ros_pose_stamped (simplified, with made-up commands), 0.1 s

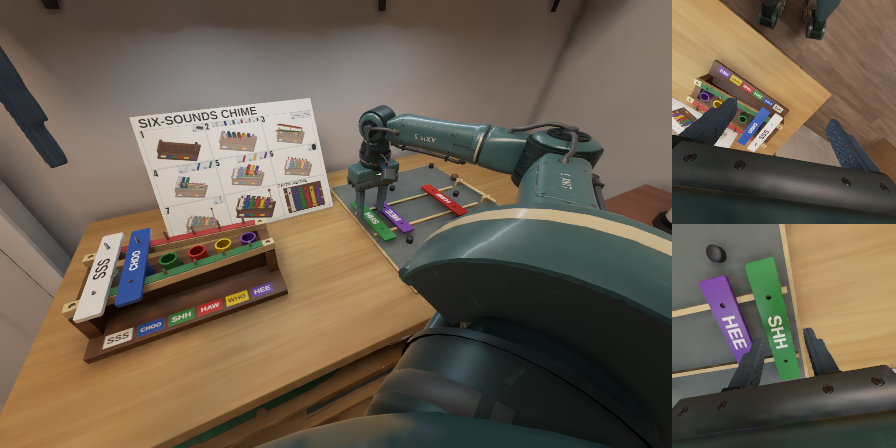R 386 -530 59, -1 0 -100, 38 92 -1, 48. L 352 -2 369, 0 0 -100, 0 100 0, 110. Base. Head -48 38. Camera 86 -64 440, 52 -58 -62, -75 -67 0
right_pose: {position: {x: 0.3863, y: -0.5303, z: 0.0586}, orientation: {x: -0.196, y: -0.981, z: 0.003, w: 0.003}}
right_gripper: {position: 0.0475}
left_pose: {position: {x: 0.3524, y: -0.0019, z: 0.3693}, orientation: {x: 0.000, y: 1.000, z: -0.001, w: 0.000}}
left_gripper: {position: 0.1100}
base: {forward: 0.0000, left: 0.0000, turn_left: 0.000}
head: {pan: -0.842, tilt: 0.670}

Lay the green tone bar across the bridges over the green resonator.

right_pose: {position: {x: 0.3838, y: -0.5365, z: 0.0456}, orientation: {x: -0.196, y: -0.981, z: 0.004, w: 0.002}}
left_pose: {position: {x: 0.3527, y: -0.0015, z: 0.3693}, orientation: {x: 0.000, y: 1.000, z: 0.000, w: 0.000}}
base: {forward: -0.0001, left: -0.0001, turn_left: 0.000}
head: {pan: -0.840, tilt: 0.669}
